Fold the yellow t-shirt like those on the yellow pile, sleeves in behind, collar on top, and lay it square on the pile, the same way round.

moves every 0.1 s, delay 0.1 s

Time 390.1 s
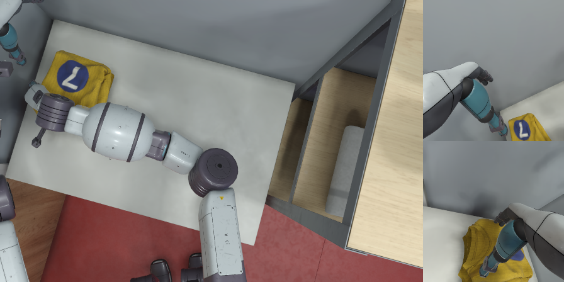C586 R376806302505600497423506563119t521486652i530628654m506630655e500771249 L398709329501600507479507403119t521514652i530370653m506370655e364740232

R483502505497491495500
R482502505497491495500
R482503505497491495500e468484499
R481503505498490495500e467478499
R483504505498491495500e469476498
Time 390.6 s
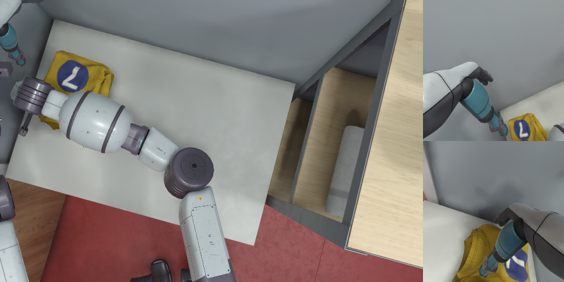C586 R367808304516598491414518548119t521486652i530628654m506630655e483763248 L398709328501600507479507403119t521514652i530370653m506370655e364741232

R489501503499495497500e480483499 L500500500
hold
hold
hold
hold
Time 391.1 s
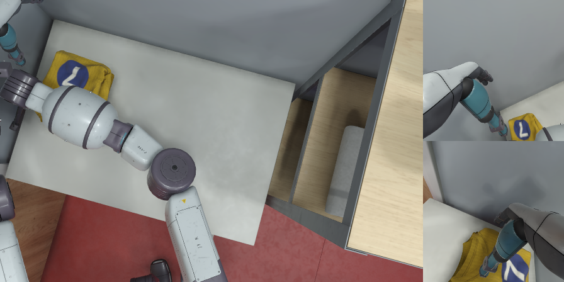C586 R363809305521597491411523540119t521486652i530628654m506630655e474757248 L398710328501600507479507403119t521514652i530370653m506370655e364741232

hold
hold
hold
hold
R500500500
hold
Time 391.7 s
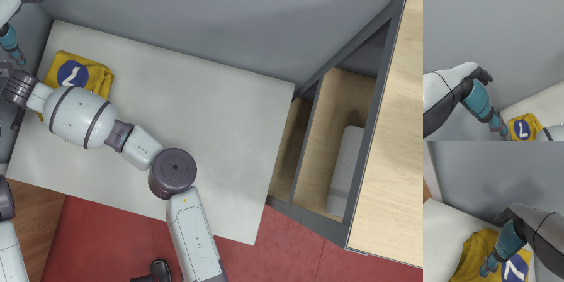C586 R363809305521597491411523540119t521486652i530628654m506630655e475757248 L398709328501600507479507403119t521514652i530370653m506370655e364741232

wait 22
R500502500
R500504500e501498501
R499506500e501496501
R499506500500499501500e502497501
R499505499e501498501
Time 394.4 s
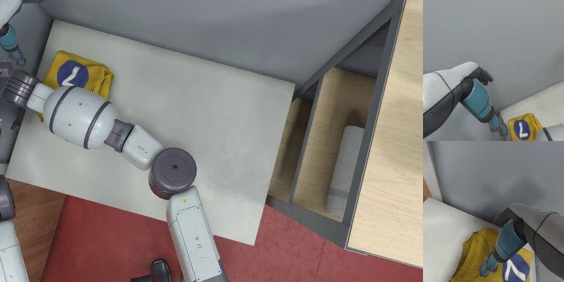C586 R363810305521597491411523541119t521486652i530628654m506630655e475756248 L398710328501600507479507403119t521514652i530370653m506370655e364741232

R500505500e501498501
R500506500e500497501
R500506499e500497502
R499506499e500497501
R499506499e499498501
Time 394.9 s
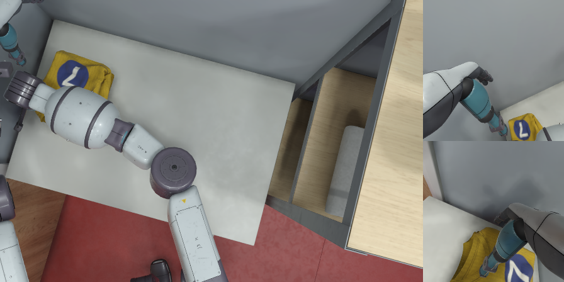C586 R362813305520598491411522540119t521486652i530628654m506630655e475754249 L398709328501600507479507403119t521514652i530370653m506370655e364741231

R499505500e498498501
R500506500e500499501
R500506500
R500506500
R500506499
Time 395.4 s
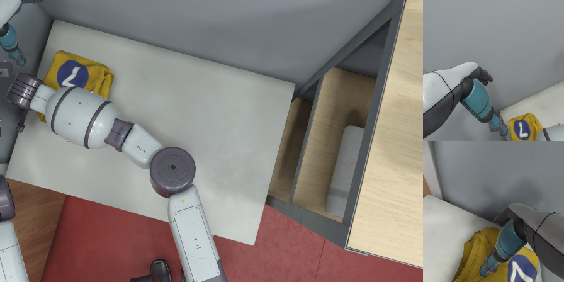C586 R362817305520598491411522540119t521486652i530628654m506630655e475754249 L398710328501600507479507403119t521514652i530370653m506370655e364741232

R501505499e501498501
R501505500e501496501
R502505500e501497502
R502506499e502500501
R503505500e504500501
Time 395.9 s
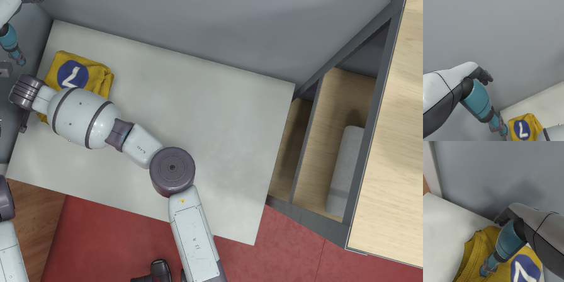C586 R363820305520598491411522540119t521486652i530628654m506630655e476754249 L398709328501600507479507403119t521514652i530370653m506370655e364741231

R504503500
R505503499
R506502499
R506501499
R506500499
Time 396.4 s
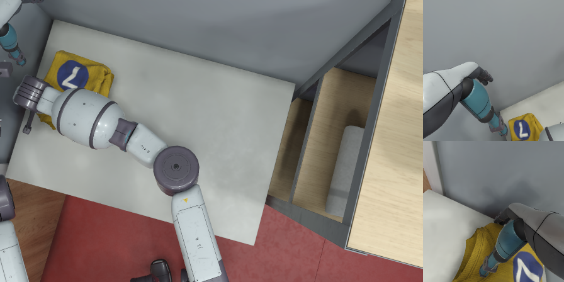C586 R365822304520598491411522540119t521486652i530628654m506630655e479754250 L398710328501600507479507403119t521514652i530370653m506370655e364741231

R505499498
R505499498
R506499499
R506498499
R505497499
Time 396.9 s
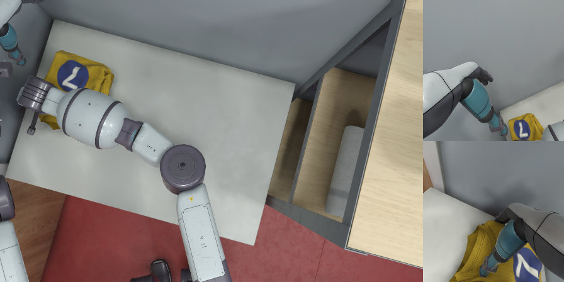C586 R368821303520598491411522540119t521486652i530628654m506630655e483754251 L398710328501600507479507403119t521514652i530370653m506370655e364741231

R504496499
R504496499
R504496499
R503497500
hold
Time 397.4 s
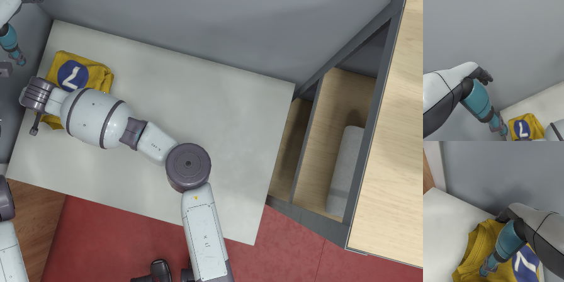C586 R370819303520598491411522540119t521486652i530628654m506630655e486754252 L398710328501600507479507403119t521514652i530370653m506370655e364741231

hold
hold
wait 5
R502499499499501499500
R504498499
R505498499
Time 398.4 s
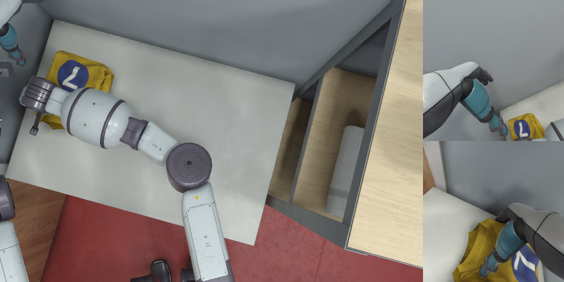C586 R371819303521597491411523540119t521486652i530628654m506630655e486754252 L398710328501600507479507403119t521514652i530370653m506370655e364741231

R505498499
R505499499
R504499499
hold
hold
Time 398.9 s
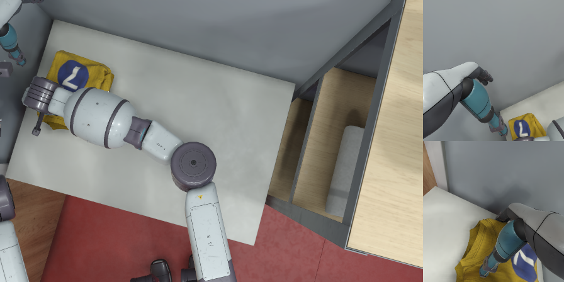C586 R373818302521597490411523540119t521486652i530628654m506630655e489753252 L398710328501600507479507403119t521514652i530370653m506370655e364741231

R500500500
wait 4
R499497501
R497494501
R496490501501500501500
R496488501
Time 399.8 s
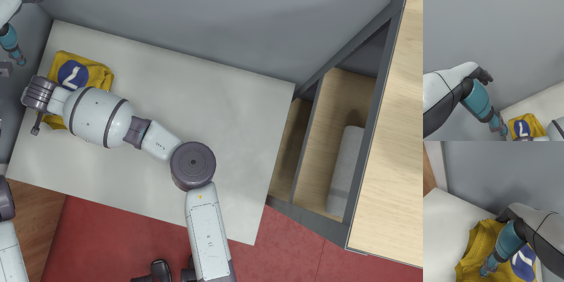C586 R373816302521597490411523540119t521486652i530628654m506630655e488753252 L398710328501600507479507403119t521514652i530370653m506370655e364741231

R498484501500500500500
R499483500
R501483500e502488503
R503484499
R503490500
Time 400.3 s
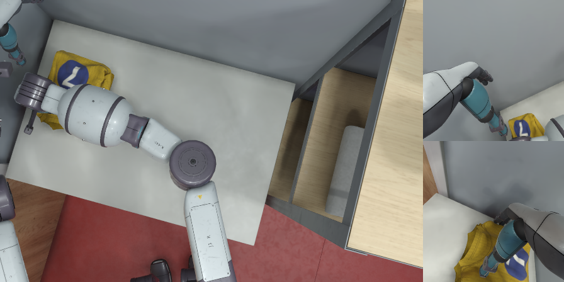C586 R372808303520597491411522540119t521486652i530628654m506630655e488749253 L398710328501600507479507403119t521514652i530370653m506370655e364741232

R501497500
hold
hold
R500500500
hold
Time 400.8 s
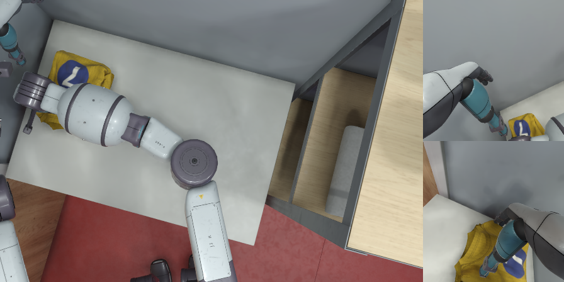C586 R373806302520597491411522540119t521486652i530628654m506630655e489747254 L398710328501600507479507403119t521514652i530370653m506370655e364741232

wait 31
R500497498
R499495496
R499494495
R498495493
R499496492
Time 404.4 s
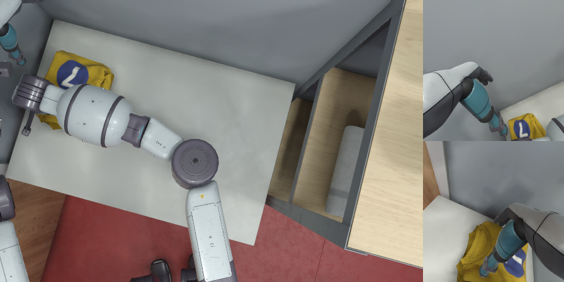C586 R372804301520597491411522540119t521486652i530628654m506630655e490746254 L398710328501600507479507403119t521514652i530370653m506370655e364741232

R499497491500501500500
R500497490500501501500
R500497488501502501500
R501498487501502501500
R502498485501503502500
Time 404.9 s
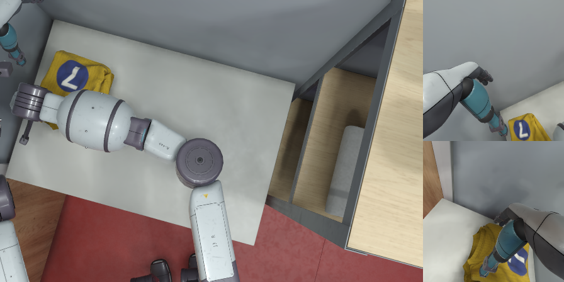C586 R372803295519598491412521543119t521486652i530628654m506630655e492746254 L398710328501600507479507403119t521514652i530370653m506370655e364741232

R502499484500503502500e513500501
R502499484500503502500e512499501
R501499490
hold
R500500500500500500500
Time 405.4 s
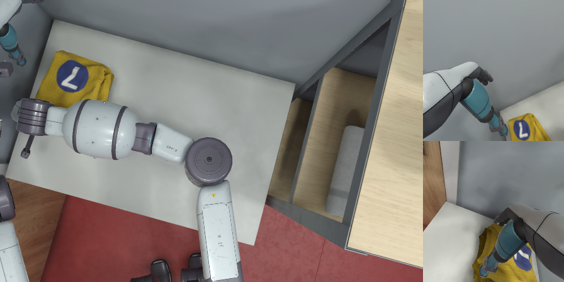C586 R373802288516598492413518546119t521486652i530628654m506630655e498746255 L398709328501600507479507403119t521514652i530370653m506370655e364741232

hold
hold
hold
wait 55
R504498495501502501500
R509496489501504502500
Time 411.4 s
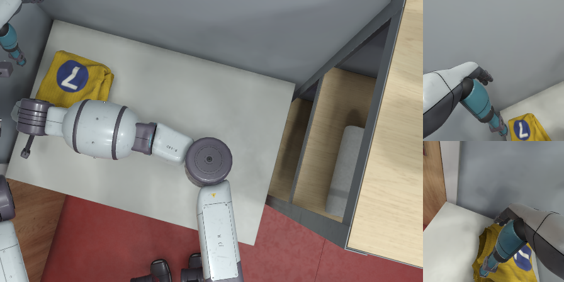C586 R373802288516598492413518546119t521486652i530628654m506630655e498746255 L398710328501600507479507403119t521514652i530370653m506370655e364741232

R511494486501505503500
R511494485502505503500
R510495485502505503500
R509495485501505503500
R509495485501505502500
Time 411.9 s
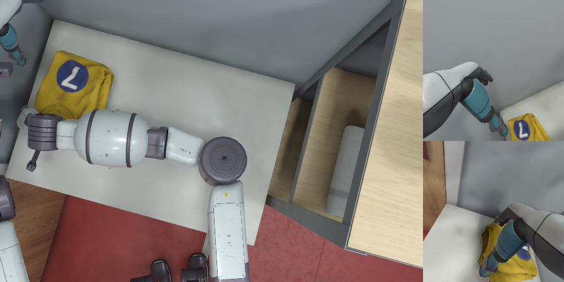C586 R378799281510599494417512554119t521486652i530628654m506630655e508747255 L398709328501600507479507403119t521514652i530370653m506370655e364741232

R510495484502505502500e515497500
R510496484502505503500e515498500
R509495484502505503500
R509496484502506503500
R508494484503506503500
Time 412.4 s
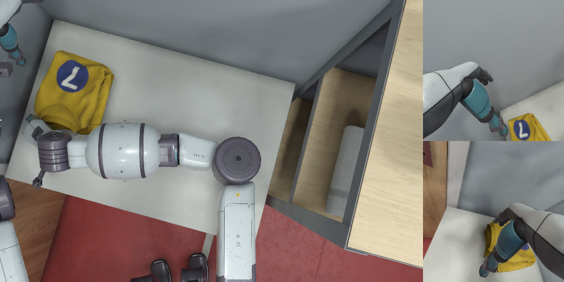C586 R382797273504600497422505563119t521486652i530628654m506630655e516747255 L398710328501600507479507403119t521514652i530370653m506370655e364741232

R509495483503506503500
R508496482503506503500
R508496482502506503500
R508496484502506502500e506500499
R505497490502504501500e503497500
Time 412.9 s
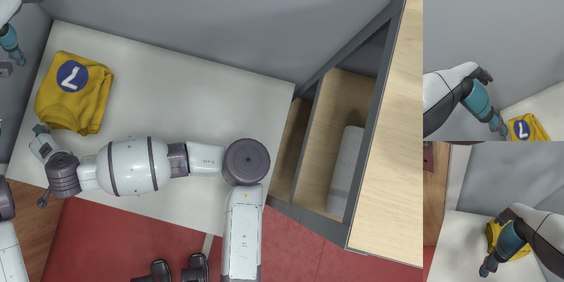C586 R387794264497600502430496571119t521486652i530628654m506630655e522750254 L398710328501600507479507403119t521514652i530370653m506370655e364741232

hold
hold
hold
hold
hold
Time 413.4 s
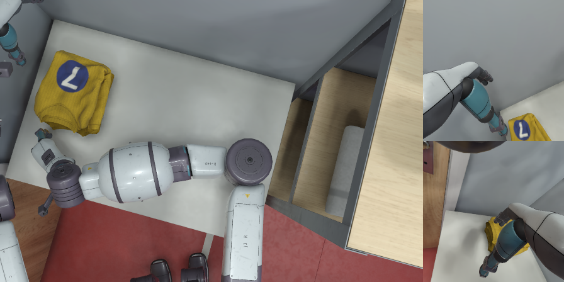C586 R388793262496600504432494573119t521486652i530628654m506630655e523749254 L398710328501600507479507403119t521514652i530370653m506370655e364741231

hold
hold
hold
hold
hold
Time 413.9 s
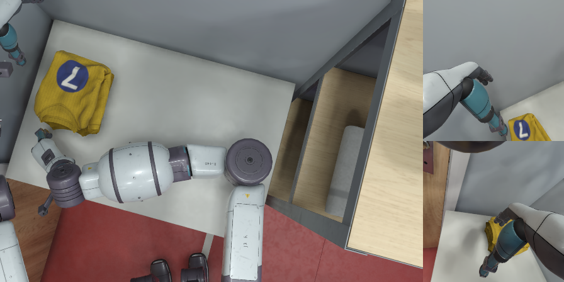C586 R388793262496600504432494573119t521486652i530628654m506630655e523749254 L398710328501600507479507403119t521514652i530370653m506370655e364741231

hold
hold
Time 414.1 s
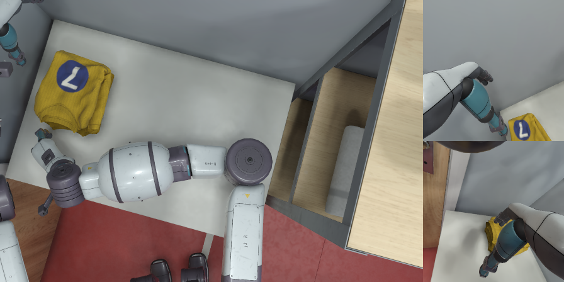C586 R388793262496600504432495573119t521486652i530628654m506630655e523749254 L398710328501600507479507403119t521514652i530370653m506370655e364741231

hold
hold
hold
hold
hold
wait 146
done
